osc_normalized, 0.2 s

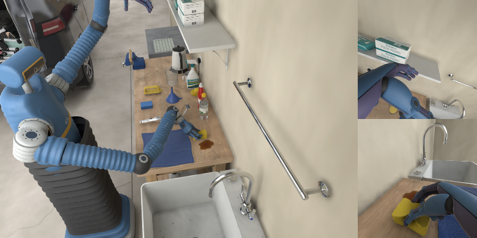R 870 69 370, 71 1 -71, 1 -100 0, 41, tips 15 14 144, 24 69 142, 6 70 142, -9 32 65. L 592 187 1182, 31 -79 -53, -87 -46 17, 116, tips 15 27 139, 23 -111 142, 6 -111 142, -11 -112 137. Camera 613 -1127 1556, 8 75 -65, 99 -15 -6

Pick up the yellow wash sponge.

[0.000, -0.008, -0.001, 0.000, 0.000, 0.000, 0.34, 0.000, 0.000, 0.000, 0.000, 0.000, 0.000, 0.000, 0.000, 0.000, 0.000, -0.003, 0.007, 0.000, 0.003, 0.000, 0.000, 0.000, 0.000, -1.00, 0.000, 0.000, 0.000, 0.000, 0.000, 0.000, 0.000, 0.000, 0.000, 0.000, 0.000, 0.000]
